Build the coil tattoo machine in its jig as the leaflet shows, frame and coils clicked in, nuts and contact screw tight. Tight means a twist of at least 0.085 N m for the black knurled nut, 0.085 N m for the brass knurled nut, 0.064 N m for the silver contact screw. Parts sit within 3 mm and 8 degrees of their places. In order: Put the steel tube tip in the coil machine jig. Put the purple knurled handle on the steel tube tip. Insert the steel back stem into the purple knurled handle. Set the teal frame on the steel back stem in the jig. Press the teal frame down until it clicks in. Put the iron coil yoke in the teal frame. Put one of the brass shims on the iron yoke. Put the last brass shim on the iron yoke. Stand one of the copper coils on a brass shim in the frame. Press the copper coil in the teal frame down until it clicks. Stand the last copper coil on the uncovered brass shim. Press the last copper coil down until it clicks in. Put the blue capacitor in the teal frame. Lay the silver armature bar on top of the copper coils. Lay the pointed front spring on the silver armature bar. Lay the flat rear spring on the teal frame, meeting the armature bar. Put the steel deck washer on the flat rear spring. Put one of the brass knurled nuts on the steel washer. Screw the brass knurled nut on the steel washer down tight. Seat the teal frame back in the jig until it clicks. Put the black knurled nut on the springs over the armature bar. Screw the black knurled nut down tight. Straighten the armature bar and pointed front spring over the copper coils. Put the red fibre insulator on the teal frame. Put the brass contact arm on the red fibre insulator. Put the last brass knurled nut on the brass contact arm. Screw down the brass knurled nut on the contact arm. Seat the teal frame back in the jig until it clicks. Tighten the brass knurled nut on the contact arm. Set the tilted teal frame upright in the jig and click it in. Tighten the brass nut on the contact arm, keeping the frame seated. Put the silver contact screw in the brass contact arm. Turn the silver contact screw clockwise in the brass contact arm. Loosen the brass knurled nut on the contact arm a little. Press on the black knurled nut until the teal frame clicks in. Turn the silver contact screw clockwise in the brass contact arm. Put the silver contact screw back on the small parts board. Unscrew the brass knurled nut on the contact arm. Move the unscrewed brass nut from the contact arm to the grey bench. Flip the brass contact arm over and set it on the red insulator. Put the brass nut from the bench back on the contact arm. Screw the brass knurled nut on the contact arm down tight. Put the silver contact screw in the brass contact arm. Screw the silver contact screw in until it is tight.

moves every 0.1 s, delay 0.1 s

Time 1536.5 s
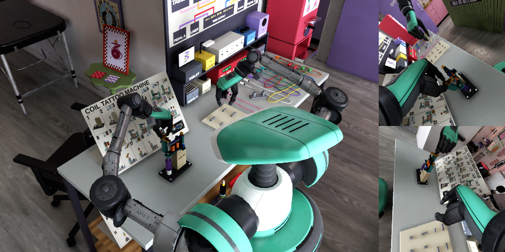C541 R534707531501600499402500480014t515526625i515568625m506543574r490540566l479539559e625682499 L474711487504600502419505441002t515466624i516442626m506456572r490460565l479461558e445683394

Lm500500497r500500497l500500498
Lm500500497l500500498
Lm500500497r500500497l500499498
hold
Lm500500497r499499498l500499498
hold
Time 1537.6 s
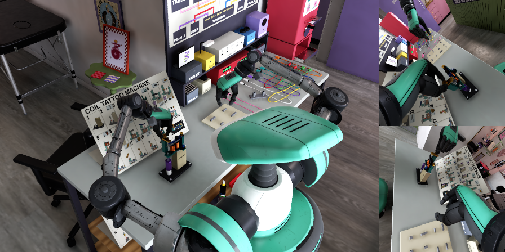C541 R534707532501600499402500480014t515526625i515568625m506543574r490540566l479539559e625682499 L474711487504600502424504435002t515466624i516442626m506456565r490459558l478459552e444683392

L499499500499461499500
L499499500499459499500
L500499500499459499500
L500499500499459499500
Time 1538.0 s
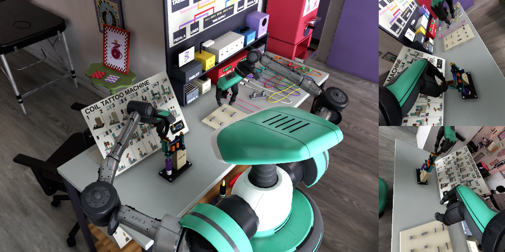C541 R534707531501600499402500480014t515526625i515568625m506543574r490540566l479539559e625682499 L473711487504600502474503403002t515466624i516442626m506456565r490459558l478459552e441677384

L500499500499459499500
L500500500499459499500
L500500500498459499500
L501500500498459499500
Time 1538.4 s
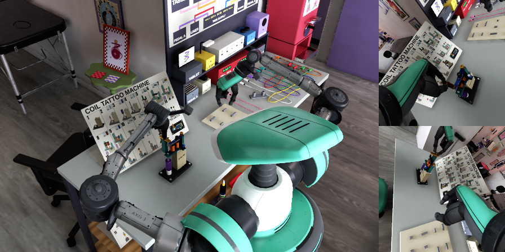C541 R534707531501600499402500480014t515526625i515568625m506543574r490540566l479539559e625682499 L473711487504600502530501405003t515466624i516442626m506456565r490459558l478459552e443670386

L501499500498459499500
L501499500499471499500
hold
L500500499500497500500
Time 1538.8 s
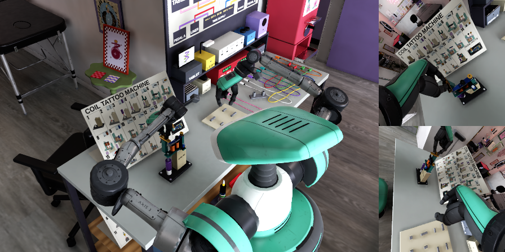C541 R534707531501600499402500480014t515526625i515568625m506543574r490540566l479539559e625682499 L473710487504600502568499427003t514466624i516442626m506456565r490459558l478459552e447666392

hold
hold
hold
L500499500
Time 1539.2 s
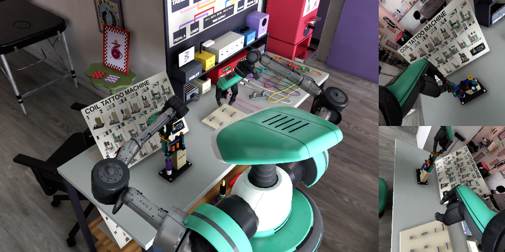C541 R534707531501600499402500480014t515526625i515568625m506543574r490540566l479539559e625682499 L473710487504600503570499429003t515466624i516442626m506456565r490459558l478459552e447666393

hold
L500498500
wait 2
L500498499
hold
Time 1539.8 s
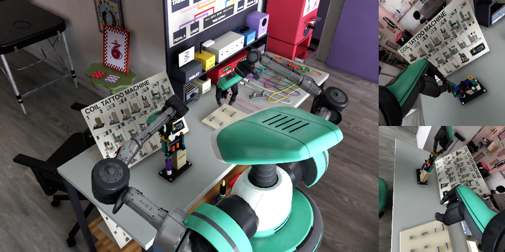C541 R534707531501600499402500480014t515526625i515568625m506543574r490540566l479539559e625682499 L473710487504600502570499429002t515466624i516443625m506456565r490459558l478459552e448666393

L500498499
hold
Lr500499500
hold
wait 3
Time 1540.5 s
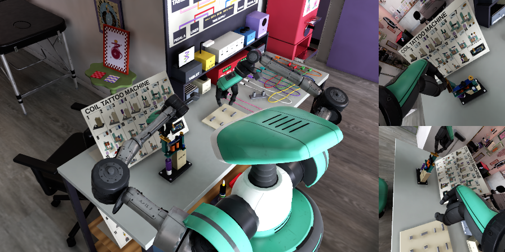C541 R534707531501600499402500480014t515526625i515568625m506543574r490540566l479539559e625682499 L473709487504600503570499429000t515461623i517447624m506456565r490458558l478459552e447666393

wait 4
L500501500
L500502500
L500503500
hold
L501504500
L500505500
hold
hold
Lt500499500i500502500l500500501
Lt500502500i500498500m500500502r500500502
Lt500505501i499493501m500500505r500502506l501502505
Lt500507501i499491501r500501504l500501503
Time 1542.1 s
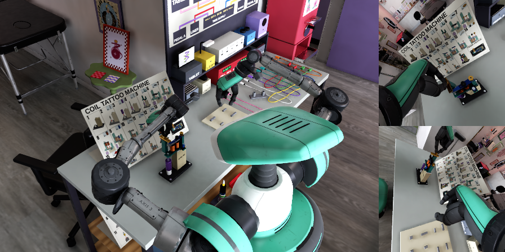C541 R534707531501600499402500480014t515526625i515568625m506543574r490540566l479539559e625682499 L473709487504600503570500429000t515461623i517447624m506456566r490458559l478459553e447666393

Lt499507502i498490502m500502505
Lt499508502i498491502m500501504r500500502l500500502
Lt500505502i499496501m500501503
Lt500502501i500500501m500500502r500500502
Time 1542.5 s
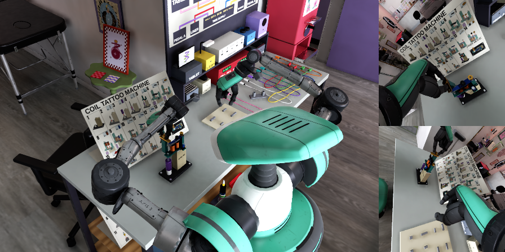C541 R534707531501600499402500480014t515526625i515568625m506543574r490540566l479539559e625682499 L473711487504600502570499429008t514469625i515437626m507457573r490459564l478460557e447666393

Lt500499500i500502500m500499502r500500502l500500502
Lt500497499
hold
Lt500500499i500499500r500501501l501501501
L500500500500504500500t501502500i500498500
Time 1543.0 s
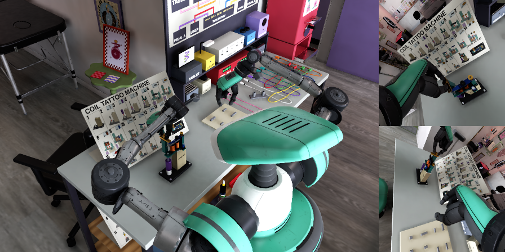C541 R534707531501600499402500480014t515526625i515568625m506543574r490540566l479539559e625682499 L473711487504600502570499429006t515468624i515439626m507456575r490459566l478460559e447666393

L500500500500508500500
L500500499500512500500t500501500
L501500499501515501500
L501500500501517501500
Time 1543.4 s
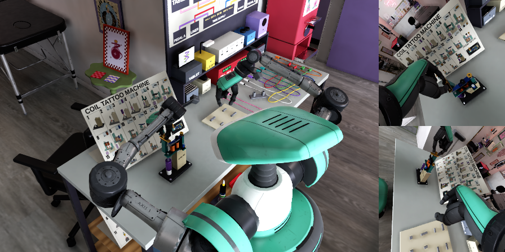C541 R534707531501600499402500480014t515526625i515568625m506543574r490540566l479539559e625682499 L473711487504600502561499421008t515470624i515437626m507456575r490460566l479461560e446667391

L500499500500517500500
L500499500500517500500
L499500500500516500500
L500500500500517500500e495504491
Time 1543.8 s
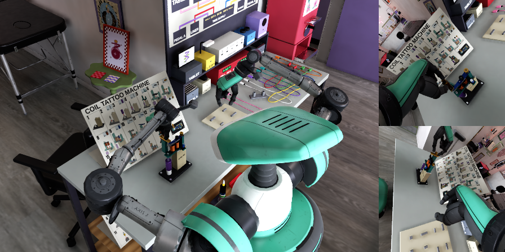C541 R534707531501600499402500480014t515526625i515568625m506543574r490540566l479539559e625682499 L473711487503600502540500409008t515470624i515437626m507456575r490460566l479461560e444670388

L500500500500517501500
L500500500501517501500
L500500500501516500500
L500500499500516500500
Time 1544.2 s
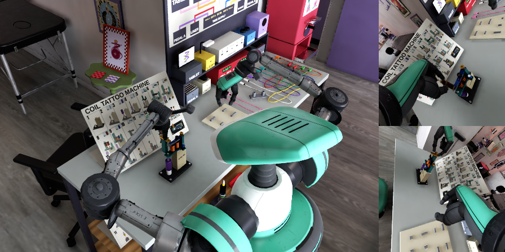C541 R534707531501600499402500480014t515526625i515568625m506543574r490540566l479539559e625683499 L473711487503600501515501401009t515470624i515437626m507456575r490460566l479461560e442673385

L500499499500517500500
L500500500500517500500
L500500500500517500500
L501500500500517501500
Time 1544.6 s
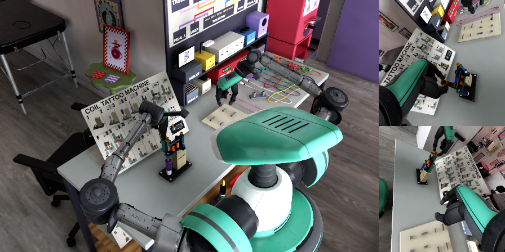C541 R534707531501600499402500480014t515526625i515568625m506543574r490540566l479539559e625683499 L473711487503600500492500400009t515470624i515437626m507456575r490460566l479461560e441676384

L500500500500517501500
L500500500500517500500e500506501
L500500499500517500500
L500500500500516500500
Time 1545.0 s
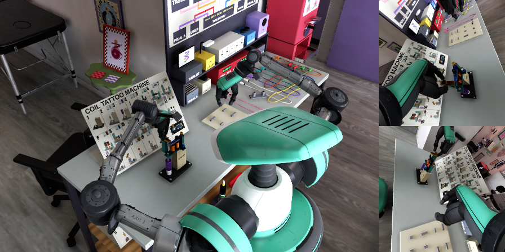C541 R534707531501600499402500480014t515526625i515568625m506543574r490540566l479539559e625683499 L473711487502600500468500405009t515470624i515437626m507456575r490460566l479461560e441679386

L500500500500516500500
L501500500500517500500
L501500500501517501500
L500500500501517501500
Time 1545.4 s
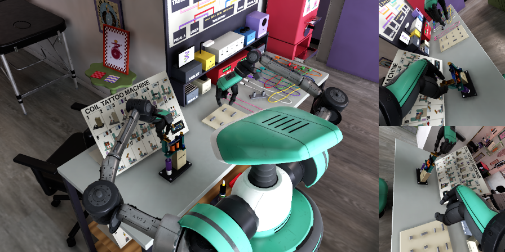C541 R534707531501600499402500480014t515526625i515568625m506543574r490540566l479539559e625683499 L474711487501600500447500415009t515470624i515437626m507456575r490460566l479461560e442682389

L500500499500517501500
L500500499500517500500e505501510
L500500500500516500500
L500500500500515500500
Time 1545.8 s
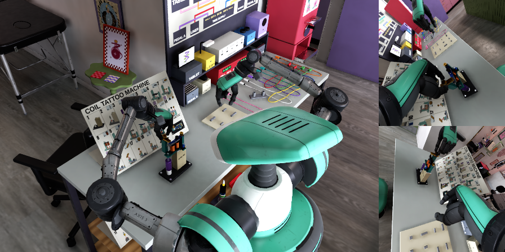C541 R534707531501600499402500480014t515526625i515568625m506543574r490540566l479539559e625683499 L473711487501600500431501428009t515470624i515437626m507456575r490460566l479461560e443683391

L501500500500513501500
L501500500500508501500
hold
hold
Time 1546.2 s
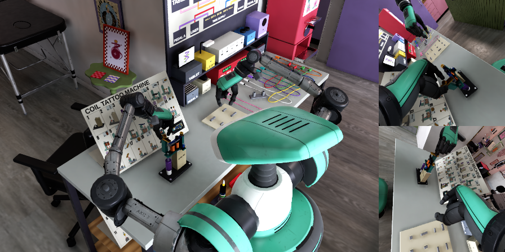C541 R534707531501600499402500480014t515526625i515568625m506543574r490540566l479539559e625682499 L474711487500600500421500439009t515470624i515437626m507456575r490460566l479461560e446684395

Lt500498500i500503500
Lt500495500i500506500
hold
Lt500496500i501507500
Lt501498499i501504498m500500499
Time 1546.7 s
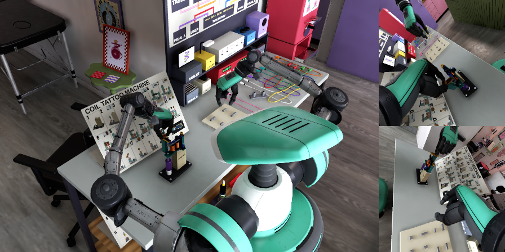C541 R534707531501600499402500480014t515526625i515568625m506543574r490540566l479539559e625682499 L474711487500600500421500439004t515467625i516441626m507456575r490460566l479461560e446684395

Lt501494498i502508497m500500497r500499498l500499498
L499500499500498500500t501491497i502510496r500500497l501500497
L499500499499480500500i501509497m500500497r500500497l501500497
L499500499499458500500m500500497r500500497l501500497
